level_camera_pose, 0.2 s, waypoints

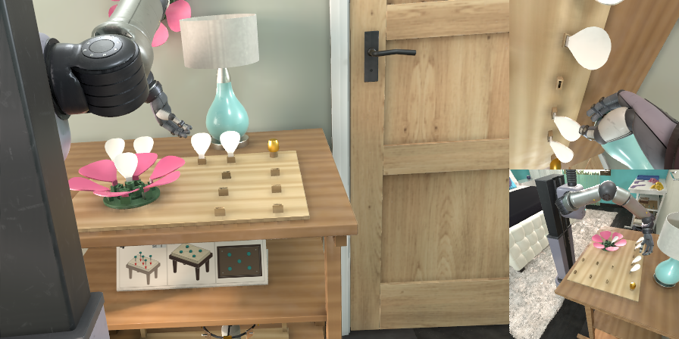R -207 348 1255, 79 55 -26, -23 67 70, 18, tips 12 24 105, 17 55 106, 4 55 105, -11 55 102. Base. Camera 1237, -2 35 94, 100 7 0
R448587564579555474477567570018t500500500i500500500m500500500r500500500 B500500500

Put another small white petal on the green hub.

R449588564579555474476567570018r500499500
